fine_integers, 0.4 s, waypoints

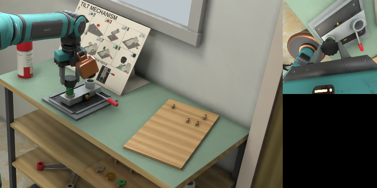R 523 62 116, 0 0 -100, 90 -44 0, 49. Camera -688 -955 962, 75 44 -49, 55 -83 10
52288,6222,11612,26641,16640,43,4902

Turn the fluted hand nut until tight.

52312,6131,11598,30828,5963,22,4538
